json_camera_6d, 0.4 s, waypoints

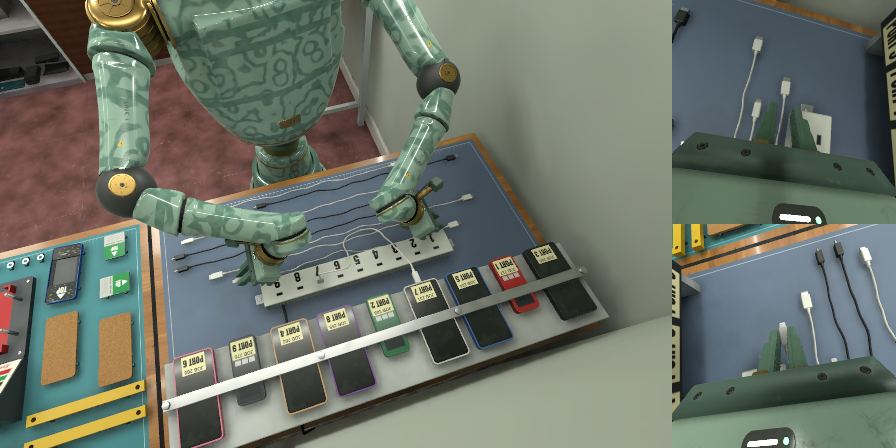R -219 125 813, -61 53 59, -29 -84 45, 11. L 254 -7 881, 67 17 72, 28 84 -46, 20. Base. Camera 832, -1 -47 -88
{"right": {"position": [-0.219, 0.125, 0.813], "rotation": [-0.739, -0.105, -0.666, -0.288, -0.844, 0.453], "gripper": 0.011}, "left": {"position": [0.254, -0.007, 0.881], "rotation": [0.688, -0.510, -0.517, 0.281, 0.843, -0.458], "gripper": 0.020}, "base": [0.000, 0.000, 0.000]}

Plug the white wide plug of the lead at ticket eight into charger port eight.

{"right": {"position": [-0.218, 0.124, 0.813], "rotation": [-0.738, -0.105, -0.666, -0.289, -0.844, 0.453], "gripper": 0.000}, "left": {"position": [0.285, -0.012, 0.893], "rotation": [0.755, -0.529, -0.387, 0.307, 0.808, -0.504], "gripper": 0.020}, "base": [0.000, 0.000, 0.000]}
